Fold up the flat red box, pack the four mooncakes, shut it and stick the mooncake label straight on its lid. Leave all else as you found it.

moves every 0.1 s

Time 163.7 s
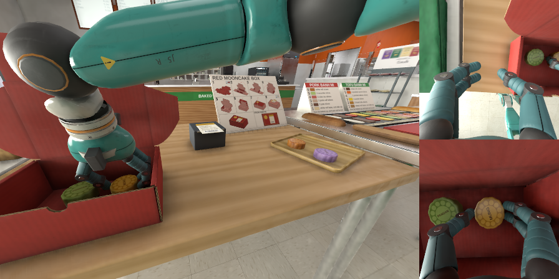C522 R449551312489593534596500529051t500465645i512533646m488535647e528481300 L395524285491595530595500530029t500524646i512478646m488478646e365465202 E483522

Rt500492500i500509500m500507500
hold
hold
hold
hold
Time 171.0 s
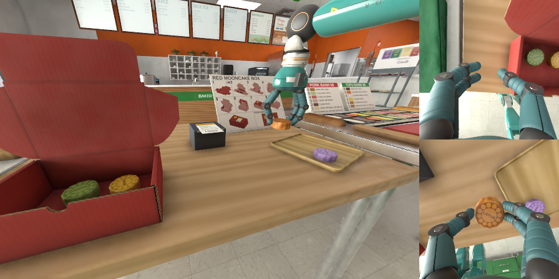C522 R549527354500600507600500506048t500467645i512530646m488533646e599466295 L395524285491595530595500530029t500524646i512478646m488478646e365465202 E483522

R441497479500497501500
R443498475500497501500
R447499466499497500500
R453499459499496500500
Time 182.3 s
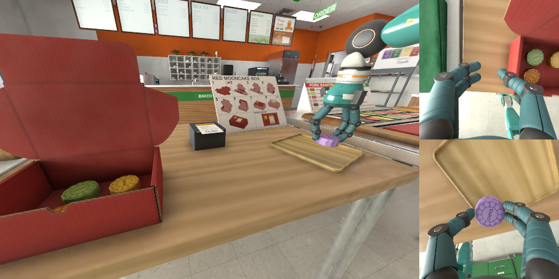C522 R583535346500600508600500503048t500467645i512531647m488533647e619462278 L395524285491595530595500530029t500524646i512478646m488478646e365465202 E483522

R451476485499499500500
R444487483499497500500
R440495481499497500500
R439498480499497501500
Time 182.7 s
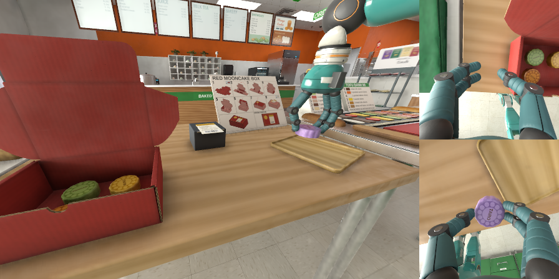C522 R560528339500600507600499506048t500467645i512531647m488533647e614462283 L395524285491595530595500530029t500524646i512478646m488478646e365465202 E483522

R438498480500497501500e474503523
R438498481500497500500e469502525
R438499481499497500500e464505525
R438498481499497500500e460505524
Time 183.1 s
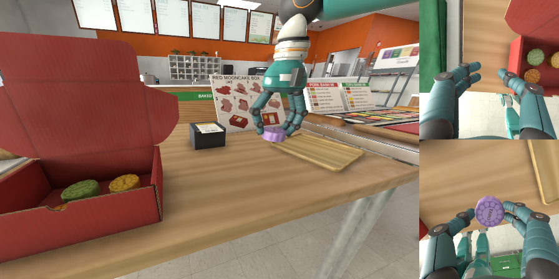C522 R533527331500600507599500511047t500467645i512531647m488533647e600463294 L395523285491595530595500530029t500524646i512478646m488478646e365465202 E483522

R439498481500496501500
R439500479500496501500
R440498479500496500500
R443497474500495500500
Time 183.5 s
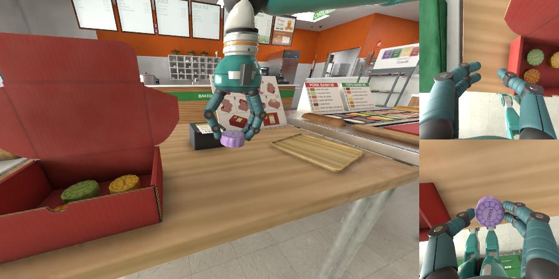C522 R506526322499600507599500516047t500467645i512531647m488533647e580465303 L395524285491595530595500530029t500524646i512478646m488478646e365465202 E483522

R445497467500493500500
R447496464500492501500
R446497464499492501500
R444500471499495500500t500503500i500498499m500497499e444499499
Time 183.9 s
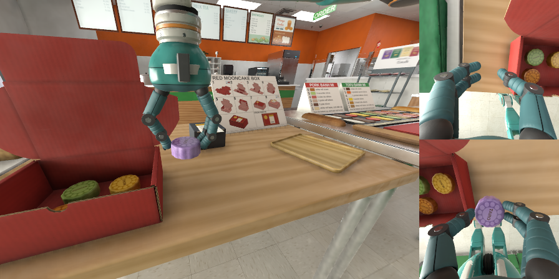C522 R482525307498600507596500527047t500468645i512531647m488533647e558466306 L395524285491595530595500530029t500524646i512478646m488478646e365465202 E483522

R441504478500498500500
R439505481
R443505482i500498500
R465503489
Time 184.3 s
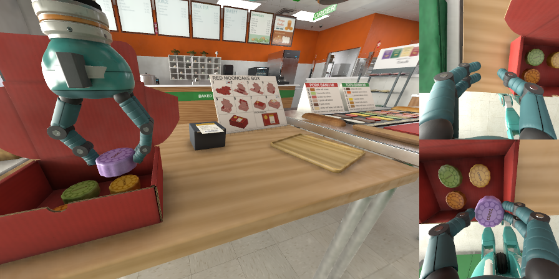C522 R456527298499600506596500529046t500468645i512530646m488532646e532467302 L395524285491595530595500530029t500524646i512478646m488478646e365465202 E483522

R489501497t500504500
R500500501
hold
R500502500
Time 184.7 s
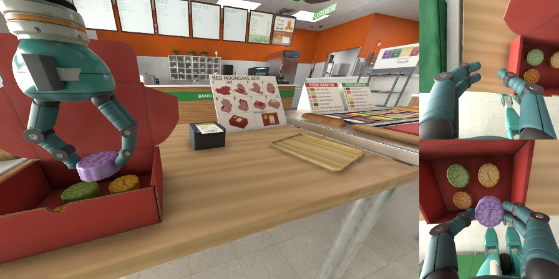C522 R453527297498600506596500529046t500468646i512530647m488532646e529467301 L395524285491595530595500530029t500524646i512478646m488478646e365465202 E483522

R500514500
R501528500
R501533500
R500532500
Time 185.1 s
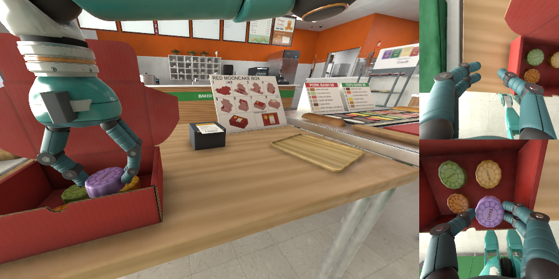C522 R453537297498600506596500529045t500469646i512530647m488532646e529473301 L395524285491595530595500530029t500524646i512478646m488478646e365465202 E483522

R500530500
R500528500
R501522500
R500514500
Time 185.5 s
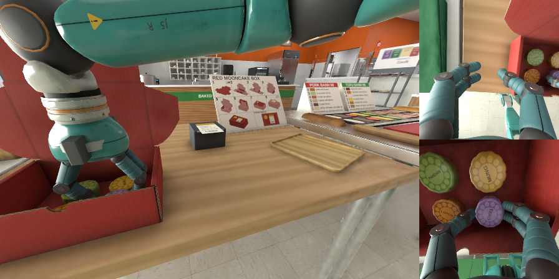C522 R453549297498600506596500529045t500469646i512530647m488532646e529479300 L395524285491595530595500530029t500524646i512478646m488478646e365465202 E483522

R500506500i500497500m500496500
hold
hold
R500500500
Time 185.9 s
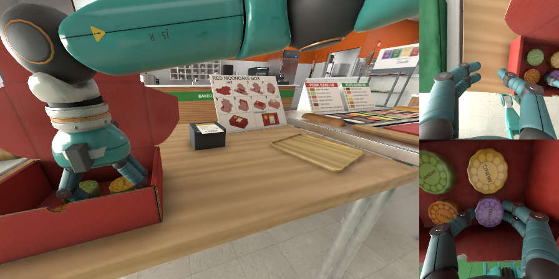C522 R453551297498600506596500529045t500469646i512530647m488531647e528480300 L395524285491595530595500530029t500524646i512478646m488478646e365465202 E483522

Rm500498499
Rt500501500i500499500m500499500
Rt500499500i500501500m500501500
Rt500498500i500503500m500502500
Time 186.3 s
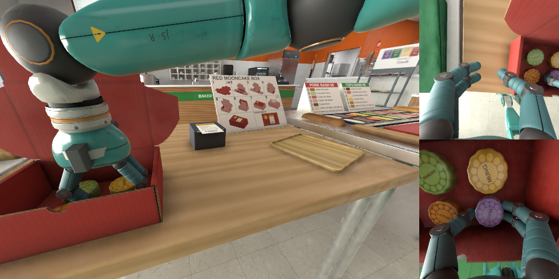C522 R453551297498600506596500529046t500468646i512530647m488532647e528480300 L395524285491595530595500530029t500524646i512478646m488478646e365465202 E483522

Rt500496500i500504500m500504500
Rt500495500i500505500m500505500
Rt500491500i500509500m500508500
hold
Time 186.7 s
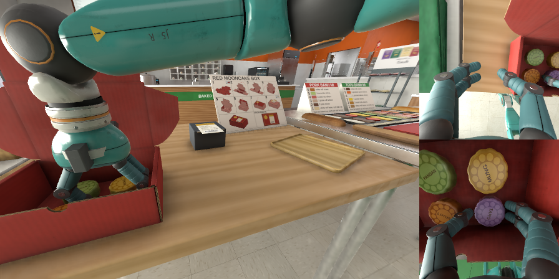C522 R453551297498600506596500529060t500461646i512537647m488538647e528480300 L395524285491595530595500530029t500524646i512478646m488478646e365465202 E483522

hold
hold
hold
hold
R500487500
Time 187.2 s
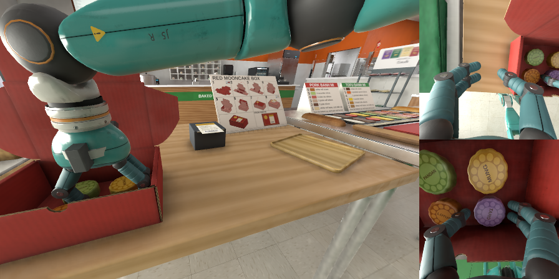C522 R453550297498600506596500529066t500458646i512541647m488541647e528480300 L395524285491595530595500530029t500524646i512478646m488478646e365465202 E483522

R501473500
R504464501
R508462503
R514462507
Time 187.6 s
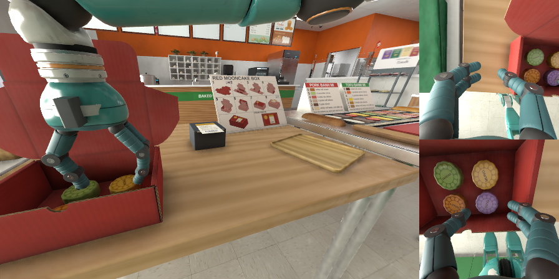C522 R456535298498600507596500529066t500458646i512541647m488541647e531473302 L395524285491595530595500530029t500524646i512478646m488478646e365465202 E483522

R521465511
R533476522
R543488531
R546492532
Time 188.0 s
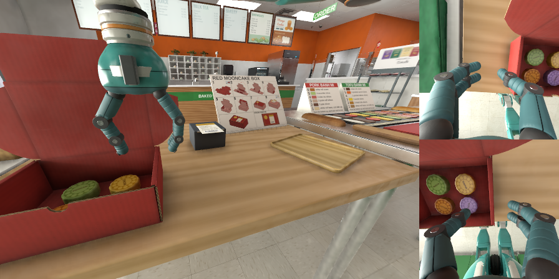C522 R471526309498600507596500529066t500458646i512541647m488541647e545466305 L395524285491595530595500530029t500524646i512478646m488478646e365465202 E483522

R545489528
R543483521
R538479514
R523485507
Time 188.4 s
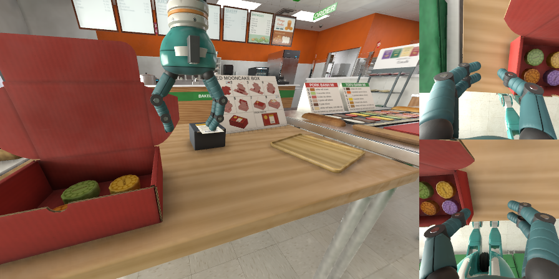C522 R489518317497600507596500529066t500458646i512541647m488541647e563463306 L395524285491595530595500530029t500524646i512478646m488478646e365465202 E483522

hold
hold
hold
hold
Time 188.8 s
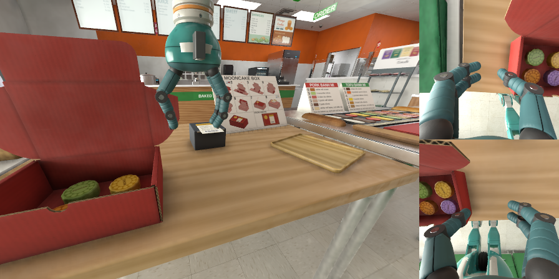C522 R489518317498600506596500529066t500458646i512541647m488541647e565462305 L395524285491595530595500530029t500524646i512478646m488478646e365465202 E483522

hold
B499502500
B496507500
B491514500
B486521499
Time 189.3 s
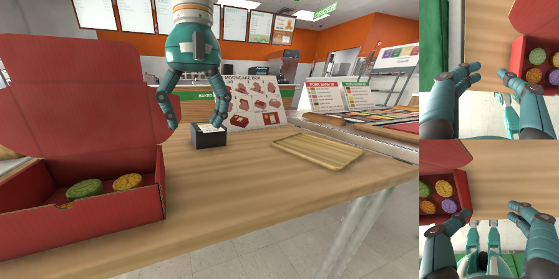C522 R489518317498600506596500529066t500458646i512541647m488541647e565462305 L395524285491595529595500530029t500524646i512478646m488478646e364465202 E483522

B482526499
B480530499
B478533499
B478534499
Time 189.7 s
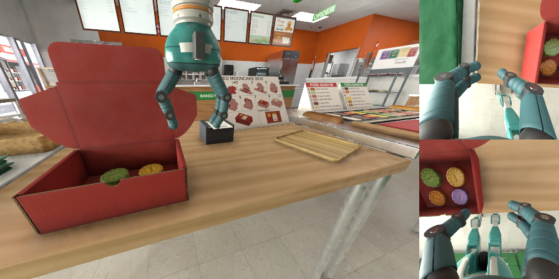C522 R489518317498600506596500529066t500458646i512541647m488541647e565462305 L395524285491595530595500530029t500524646i512478646m488478646e365465202 E483522

B479532499
B482528499
B484523499
B488517500
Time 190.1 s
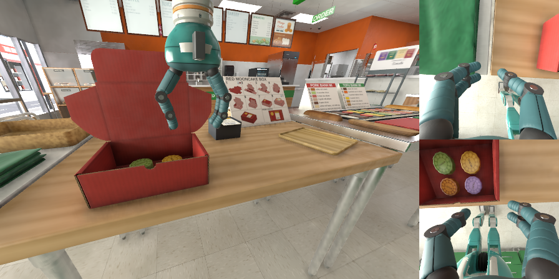C522 R489518317498600507596500529066t500458646i512541647m488541647e565462306 L395524285491595530595500530029t500524646i512478646m488478646e365465203 E483522

B493511500
hold
hold
hold
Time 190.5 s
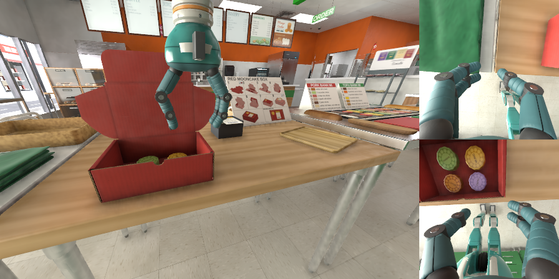C522 R489518317498600507596500529066t500458646i512541647m488541647e565462305 L395524285491595530595500530029t500524646i512478646m488478646e365465202 E483522

hold
hold
hold
hold
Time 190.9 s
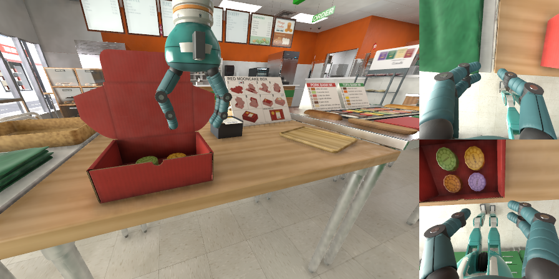C522 R489518317498600506596500529066t500458646i512541647m488541647e565462306 L395524285491595530595500530029t500524646i512478646m488478646e365465203 E483522

hold
hold
hold
E503500
E520500
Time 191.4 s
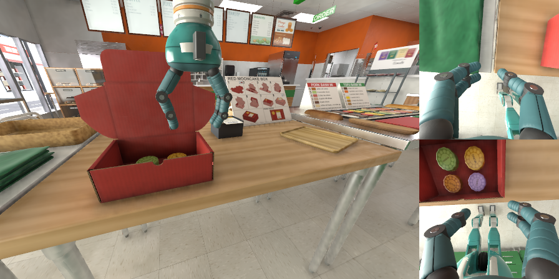C522 R490518317498600506596500528066t500458646i512541647m488541647e566462305 L395524286491595530596500529029t500524646i512478646m488478646e365465203 E483522

E545500
E564500
E564500
E544500
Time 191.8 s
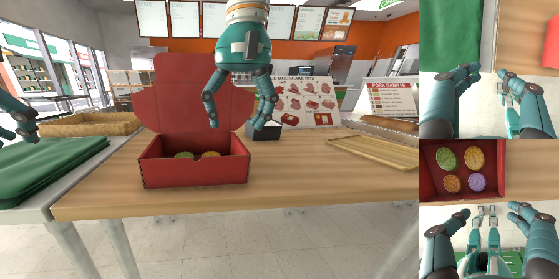C522 R512518316500600507600500504066t500458646i512541647m488541647e583462286 L413524309499595531600500505029t500524646i512478646m488478646e363465236 E497522

hold
hold
hold
hold
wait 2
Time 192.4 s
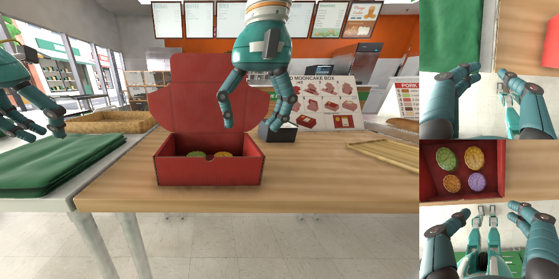C522 R517518315500600507600500499066t500458646i512541647m488541647e586462281 L417524313500595531600500500029t500524646i512478646m488478646e364465242 E500522

R519497512507500500500t500505500i500495500m500495500 L510489511497490490500t500505500i500495500m500495500
R539495525514500500500t500504500i500498500m500498500 L521478522495481480500t500509500i500491500m500491500
R547494529516499500500t500504499i500497499m500497499 L526473527494478477500t500508500
R547494529516499500500t500503500i500497500m500497500 L526474526494477477500
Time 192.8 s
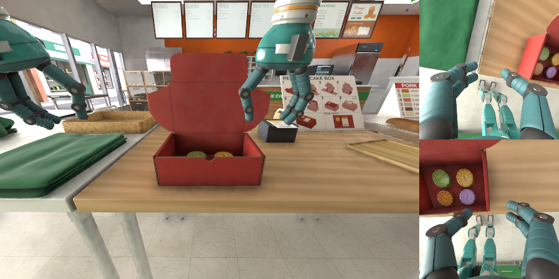C522 R530516323500597523600500500060t500461646i512538647m488538647e596461276 L425516320516595527595478523043t500531646i512471647m488471647e367466248 E500522

R545493529516500500500t500505500i500495500m500495500 L524475526494477477500
R543493527516500500500t500505500i500495500m500495500 L524475526494477476500
R526497516510500500500t500505500i500495500m500495500 L525474525494477476500
R509499506t500502500i500498500m500499500 L525475525494477476500
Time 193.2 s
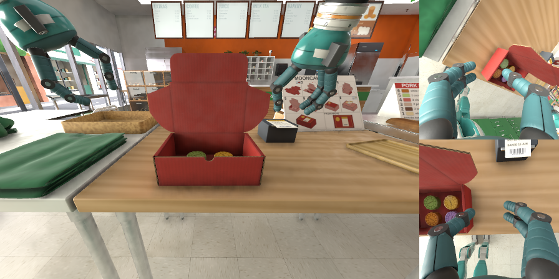C522 R547513334500591542600500500049t500467646i512533647m488533646e608461267 L436505331539588527568453556046t500532646i512469646m488469647e371468255 E500522

R500500501t500504499i500497500m500497500 L524477522492480476500
Rt500502500i500499500m500499500 L523479519491482474500
Rt500504500i500497500m500497500 L523479516490483473500
Rt500499500i500499500m500499500 L523481515490484473500
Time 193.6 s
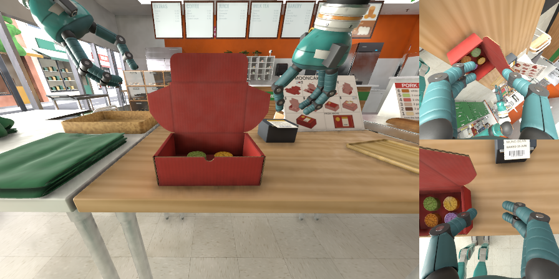C522 R547513334500591542600500500044t500470645i512531647m488531647e608461267 L447495340562573531527444578046t500532646i512469646m488469646e375472260 E500522

Rm500499500 L523481515490485473500
L523482515490485472500
L524481514490485472500
L522482513490486474500
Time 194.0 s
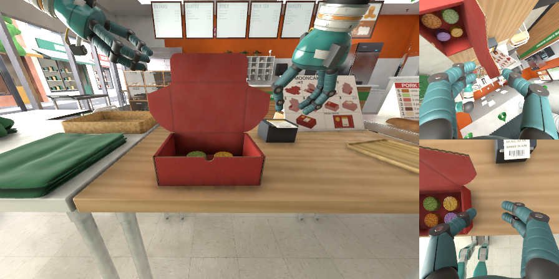C522 R547513334500591542600500500045t500468645i512530647m488531647e608461267 L458486347579548538486454588046t500532646i512469646m488469646e377478262 E500522

L514489508494491484500
hold
L500500500500500499500
hold
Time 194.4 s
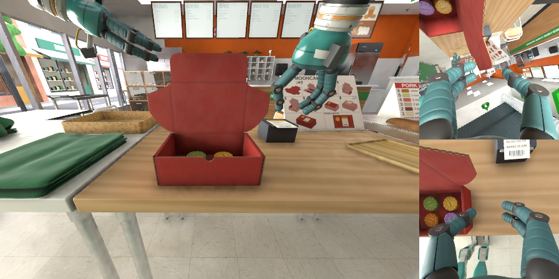C522 R547513334500591542600500500045t500468645i512530647m488531647e608461267 L462483349582539542473462589046t500532646i512469646m488469646e378480262 E500522

hold
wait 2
L500499499
hold
L500499500
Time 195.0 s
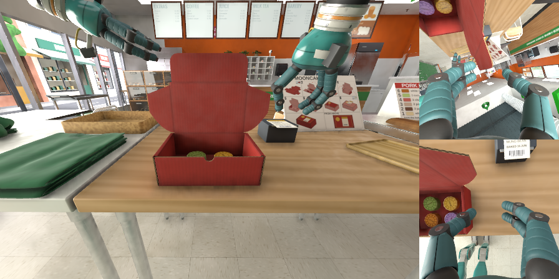C522 R547513334500591542600500500045t500468645i512530647m488531647e608461267 L462482349582539541473462589046t500532646i512469646m488469646e378480262 E500522

hold
hold
L512505505
L523511511
L528513513
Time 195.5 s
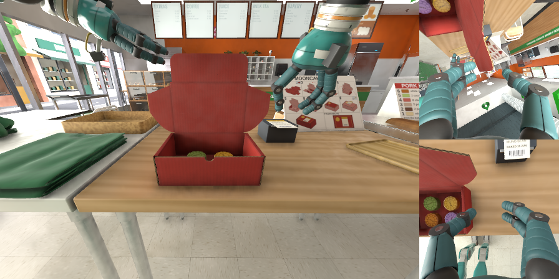C522 R547513334500591542600500500045t500468645i512530647m488531647e608461267 L467485351583539541473462589046t500532646i512469646m488469646e381481265 E500522

L524512512
L515507507
hold
hold
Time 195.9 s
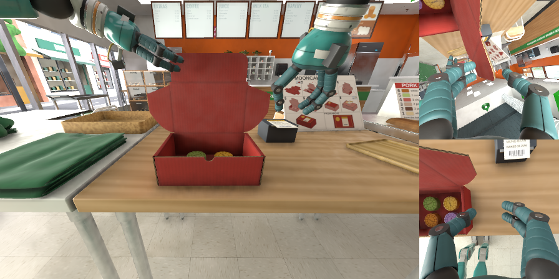C522 R547513334500591542600500500045t500468645i512530647m488531647e608461267 L473488354583539541473462589046t500532646i512469646m488469646e385483269 E500522

L499501500
Lt500495500i500504500m500504500
Li500505500m500505500
Lt500494500
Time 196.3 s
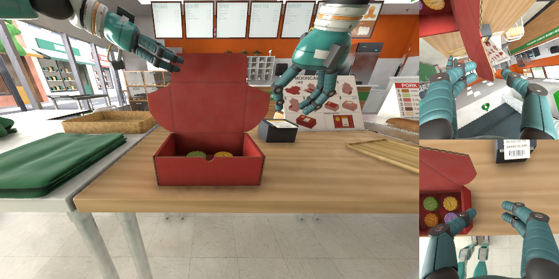C522 R547513334500591542600500500045t500468645i512530647m488531647e608461267 L473488354582539541473462589041t500529646i512471646m488471647e385483269 E500522

Lt500494500i500505500m500505500
Lt500494500i500505500m500505500
Lt500494500i500505500m500505500
Lt500494500i500505500m500505500
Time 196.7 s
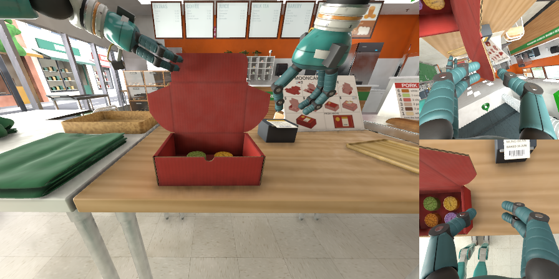C522 R547513334500591542600500500045t500468645i512530647m488531647e608461267 L473488354582539541473462589028t500522646i512477646m488477646e385483269 E500522

Lt500494500i500505500m500505500
Lt500494500i500505500m500505500
Lt500494500i500505500m500505500
Lt500494500i500505500m500505500
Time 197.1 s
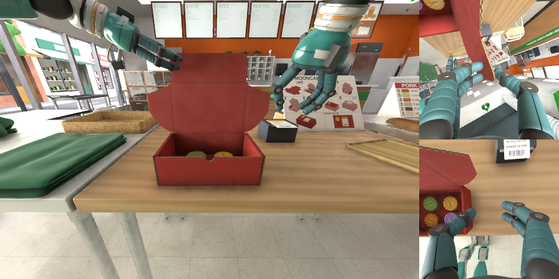C522 R547513334500591542600500500045t500468645i512530647m488531647e608461267 L473488354582539541473462589016t500515646i512482646m488482646e385483269 E500522

Lt500494500i500505500m500505500
Lt500494500i500505500m500505500
Lt500494500i500505500m500505500
Lt500499500i500501500m500505500
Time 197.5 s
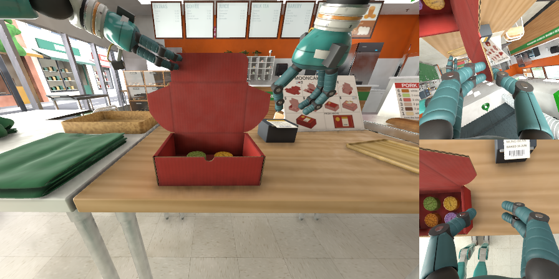C522 R547513334500591542600500500045t500468645i512530647m488531647e608461267 L473488354582539541473462589005t500509646i512486647m488488647e385483269 E500522

Lm500505500
Li500500499m500505500
Lt500500499m500505500
Lt500495498i500503499m500501499
